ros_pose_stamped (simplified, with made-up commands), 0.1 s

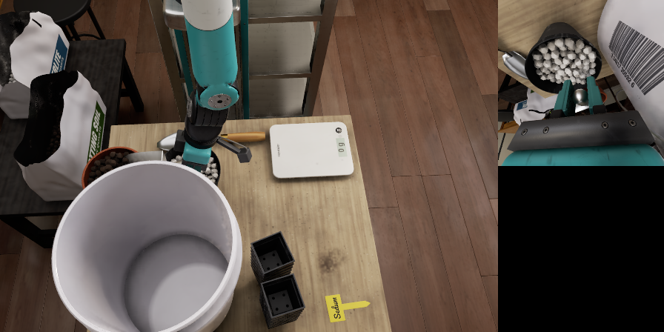R 580 -138 202, 15 -27 -95, 98 -10 18, 22. Camera 1023 -28 1048, -46 2 -89, 5 100 -1
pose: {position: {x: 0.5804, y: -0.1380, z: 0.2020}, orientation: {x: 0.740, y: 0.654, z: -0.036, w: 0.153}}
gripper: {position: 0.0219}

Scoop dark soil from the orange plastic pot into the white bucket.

pose: {position: {x: 0.5800, y: -0.1398, z: 0.1843}, orientation: {x: 0.723, y: 0.652, z: -0.096, w: 0.208}}
gripper: {position: 0.0008}
